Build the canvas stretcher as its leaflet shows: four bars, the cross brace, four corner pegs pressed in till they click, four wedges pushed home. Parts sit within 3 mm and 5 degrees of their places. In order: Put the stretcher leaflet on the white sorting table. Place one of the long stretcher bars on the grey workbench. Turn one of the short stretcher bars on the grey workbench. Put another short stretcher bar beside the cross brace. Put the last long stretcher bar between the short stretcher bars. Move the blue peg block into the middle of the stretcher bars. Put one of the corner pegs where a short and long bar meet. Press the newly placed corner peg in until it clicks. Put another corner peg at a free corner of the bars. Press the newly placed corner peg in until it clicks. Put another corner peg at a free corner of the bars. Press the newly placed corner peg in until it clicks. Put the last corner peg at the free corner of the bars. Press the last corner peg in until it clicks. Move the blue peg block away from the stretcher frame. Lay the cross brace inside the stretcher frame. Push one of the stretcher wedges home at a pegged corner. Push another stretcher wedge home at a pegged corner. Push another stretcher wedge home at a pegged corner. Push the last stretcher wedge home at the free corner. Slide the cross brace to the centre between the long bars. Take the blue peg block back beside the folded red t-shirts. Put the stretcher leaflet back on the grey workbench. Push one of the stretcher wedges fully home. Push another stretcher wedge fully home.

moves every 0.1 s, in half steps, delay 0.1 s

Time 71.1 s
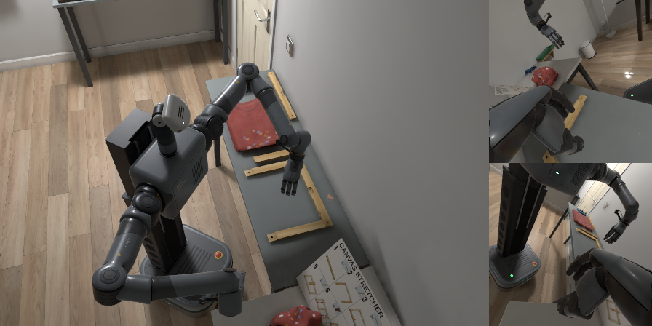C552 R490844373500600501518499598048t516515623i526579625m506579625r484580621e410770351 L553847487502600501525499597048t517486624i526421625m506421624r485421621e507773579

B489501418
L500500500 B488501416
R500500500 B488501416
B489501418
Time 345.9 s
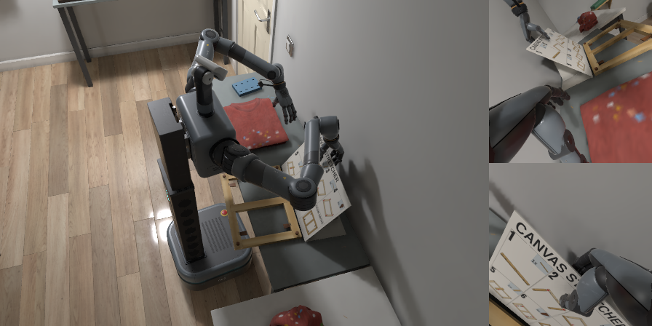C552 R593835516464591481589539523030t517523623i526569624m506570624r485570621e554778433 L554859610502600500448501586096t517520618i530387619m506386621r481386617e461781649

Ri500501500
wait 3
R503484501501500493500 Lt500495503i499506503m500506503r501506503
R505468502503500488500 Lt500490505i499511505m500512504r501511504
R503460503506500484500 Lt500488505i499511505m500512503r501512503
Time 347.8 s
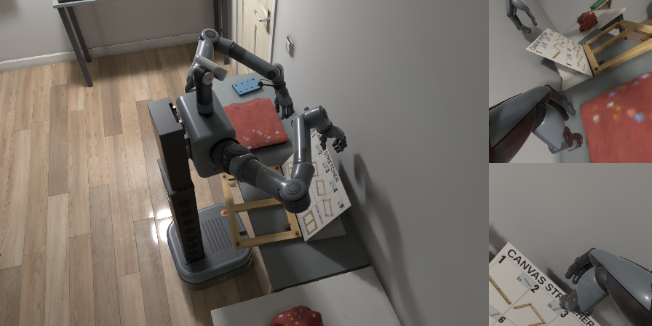C552 R595814516497599490596506526032t516523623i526571624m506571624r485571621e546770426 L554859610502600500448501586033t517479624i526429625m506429625r485429621e461781649

Lt500497500i500503500m500502500 B496500500
Lt500493499i500505499 B486500500
Lt500499500i500499500m500499500 B474500501
Li500499500 B463500501
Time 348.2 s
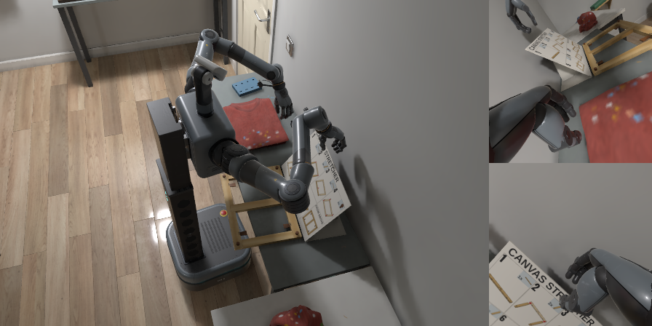C552 R593814516496599490597506525032t516523623i526571624m506571624r485571621e544770425 L552860610501600500448500586025t517474623i525433625m506432625r485432621e459781648

B454500502
B446500502
B440500502
B437500501
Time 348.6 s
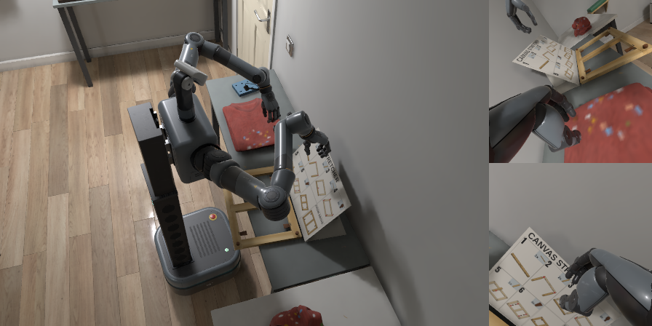C552 R574814508497599490596506526032t516523623i526571624m506571624r485571621e526770418 L533859602502600500448501586026t517475623i525432625m506432625r485432621e441781641

B438500501
B440500501
B444500501
B451500501
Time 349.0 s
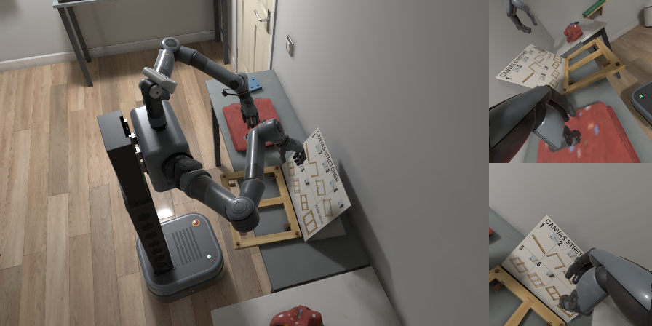C552 R548813497497599490596505526032t516523623i526571624m506571624r485571621e501770407 L507859591502600501448501585026t517475623i525432625m506432625r485432621e415781630

B460500501
B471500500
B483500500
hold
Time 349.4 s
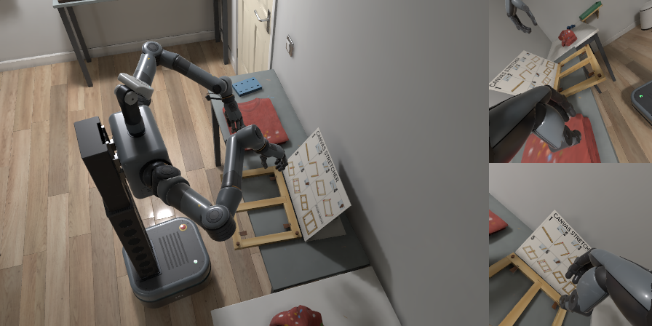C552 R531813490497599490596505526032t516523623i526571624m506571624r485571621e484770400 L490859584502600501448501585026t517475623i525432625m506432625r485432621e398781623

hold
R506504504
hold
hold
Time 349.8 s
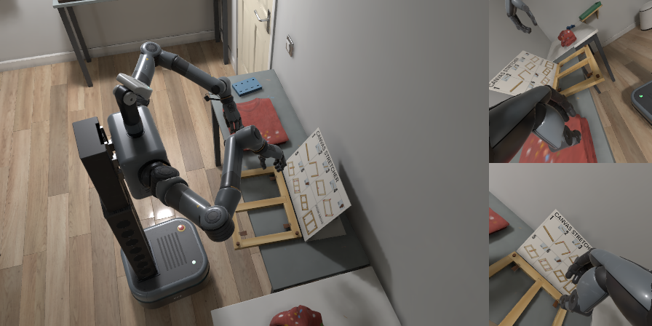C552 R531814491497599490596506526032t516523623i526571624m506571624r485571621e483771400 L489859584502600500448501585026t517475623i525432625m506432625r485432621e396781622

hold
hold
hold
R508516494500490500500 L506504475
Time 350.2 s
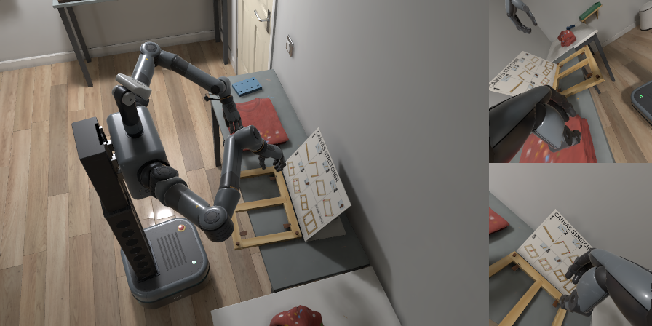C552 R531814490497599490596506526032t516523623i526571624m506571624r485571621e483771400 L489859584502600500448501585026t517475623i525432625m506432625r485432621e397781622

R514530483502480499500 L510508445500502500500
R519544474503472501500 L514512419500504500500
R526554470504466500500 L520516403502504499500
R529556471504464498500 L520518399502504499500e560514488
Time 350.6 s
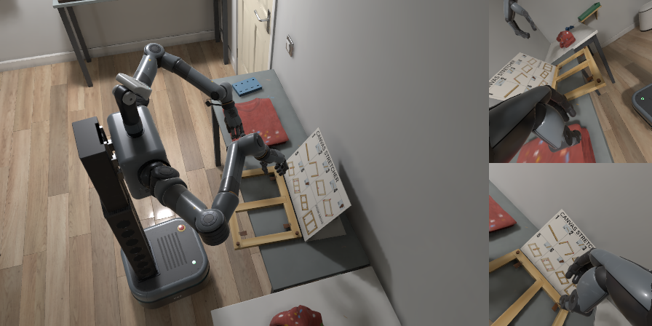C552 R533820487498599490592506539032t516523623i526571624m506571624r485571621e479771396 L491861573502600500449501586026t517475623i525432625m506432625r485432621e402783622

R526556470504464498500 L521516400500504500500e565514484
R520558471504464500500 L520516399500506500500e566520481
R513558470504464500500 L520516399e569524473
R504558470503464501500 L520518399499504498500e569522468
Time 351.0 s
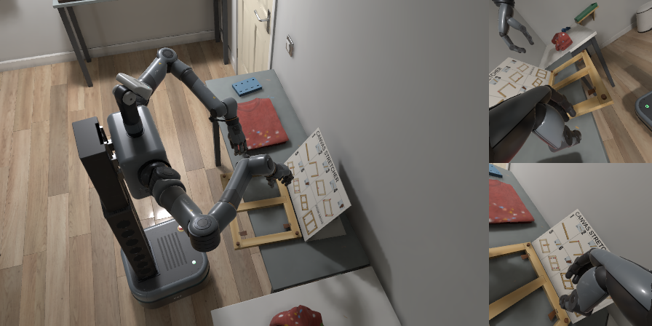C552 R539833481500600493577504563032t516523623i526571624m506571624r485571621e473771392 L496865551501600501452499588026t517475623i525432625m506432625r485432621e416787618

R495558469503464501500 L520516399499504498500
R484556470504464500500 L520516399499504498500
R472556469503466501500 L520518405499504498500
R460556470503464501500 L515530423499504498500
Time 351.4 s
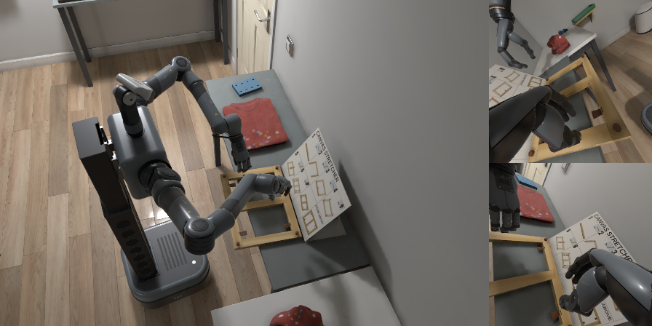C552 R538846474502600496557503582032t516523623i526571624m506571624r485571621e470771389 L501869528501600501455500589026t517475623i525432625m506432625r485432621e431793610

R452558471503462501500 L510542445
R444558473501464502500 L505546473
R438556471501464502500 L500542496e508522488
R437556472502462504500 L499526503
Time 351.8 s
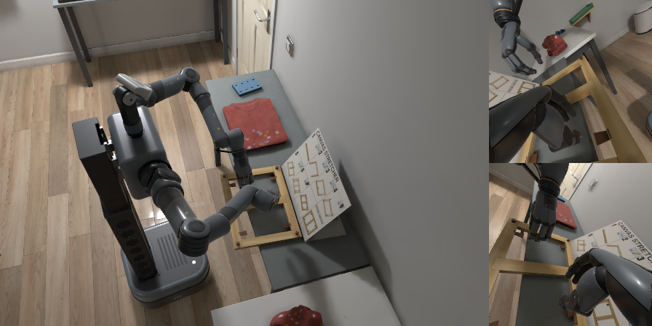C552 R528858468502600498533501594032t516523623i526571624m506571624r485571621e466770388 L503877515501600501457500590026t517475623i525432625m506432625r485432621e439801602

R441558472503464503500 L499510503
R454562477503472501500
R468562484501480502500
R483556492 L500500500
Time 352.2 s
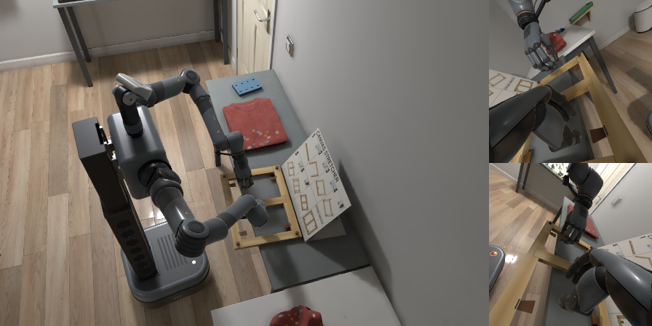C552 R515871462501600501508499600032t516523623i526571624m506571624r485571621e466771387 L503881515502600501457500590026t517475623i525432625m506432625r485432621e439802602

R496544500
R500526500 L500500500
R500510500
hold
